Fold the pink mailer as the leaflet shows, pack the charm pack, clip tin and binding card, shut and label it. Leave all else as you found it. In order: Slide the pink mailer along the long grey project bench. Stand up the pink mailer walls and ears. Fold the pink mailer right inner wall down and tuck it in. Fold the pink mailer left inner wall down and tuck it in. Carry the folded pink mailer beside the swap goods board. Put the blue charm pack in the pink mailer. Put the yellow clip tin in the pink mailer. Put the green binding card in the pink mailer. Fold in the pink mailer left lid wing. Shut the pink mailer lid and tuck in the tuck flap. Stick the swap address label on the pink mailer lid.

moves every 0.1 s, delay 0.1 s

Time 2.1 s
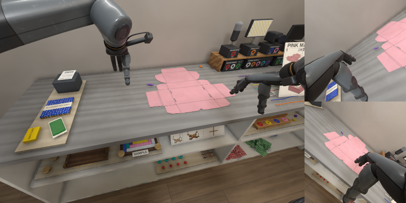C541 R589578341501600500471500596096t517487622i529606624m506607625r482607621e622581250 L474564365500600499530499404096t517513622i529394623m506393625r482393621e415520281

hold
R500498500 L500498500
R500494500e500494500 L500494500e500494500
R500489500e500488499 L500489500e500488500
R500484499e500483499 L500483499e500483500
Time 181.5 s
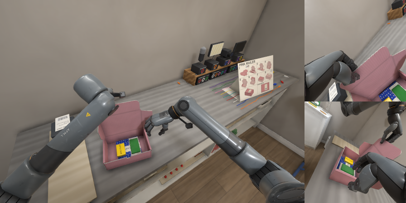C540 R508634350474597499404474492039t516519624i526574625m506575624r485575621e593608283 L454603359499600507519507402000t517461623i524446624m506448625r487450622e411598267

R531491540500511510500
R522493544500510509500
R506496547500507506500
R492499547
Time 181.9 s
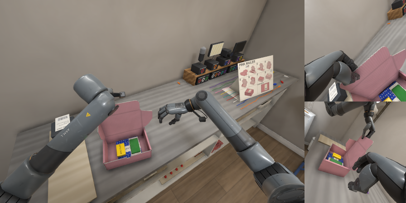C540 R519630368460592502408460507039t516519624i526574625m506575624r485575621e590607288 L454603359499600507519507402000t517461623i524446624m506448625r487450621e410598267

R481500539
R475501526
R471501510
R471500498501501500500
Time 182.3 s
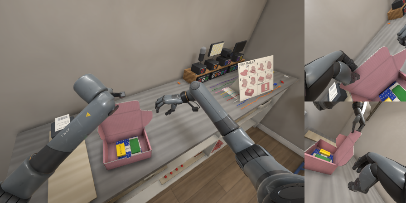C541 R511630381460591502409459508039t516519624i526574625m506575624r485575621e581604298 L454603359499600507519507402000t517461623i524446624m506448625r487450621e411598267

R476500490
R485501487500502500500
R496501482500503500500
R504500478500504500500
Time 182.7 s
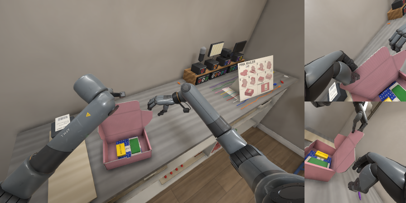C540 R502630377460591504409459510039t516519624i526574625m506575624r485575621e581607294 L454603359499600507519507402000t517461623i524446624m506448625r487450621e411598267

R507502474500505499500
R504504470500507498500
R498505469499509496500
R491505469498510494500
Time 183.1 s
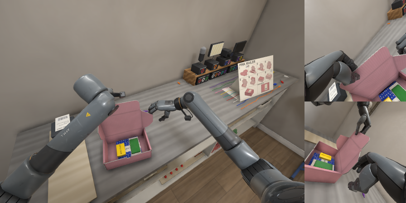C540 R504630366462592508410461519040t516519624i526575625m506575624r485575621e589611282 L454603359499600507519507402000t517461623i524447624m506448625r487450621e411598267

R484504473498513494500
R478503476498515494500
R472502480498516495500
R468501484499516497500
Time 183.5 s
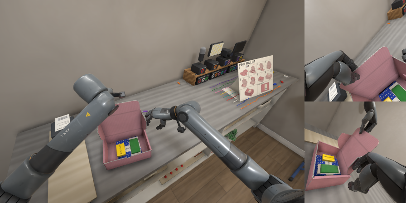C540 R498631355472595512413469539039t516519624i526574625m506575624r485575621e588615274 L453603359499600507519507402000t517461623i524447624m506448625r487450621e410598267

R466503488500516498500
R464505491500515499500i500501500
R464508496500513499500
R466509500500510499500
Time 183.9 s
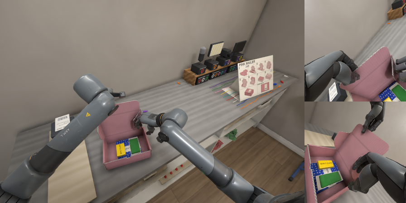C540 R485632351476596518425470559039t516519624i526574625m506574624r485575621e574623270 L453603359499600507519507402000t517461623i524446624m506448625r487450621e410598267

R473508503500507499500m500502500
R483506504500505499500
R499502505
R514499505500501500500m500499500
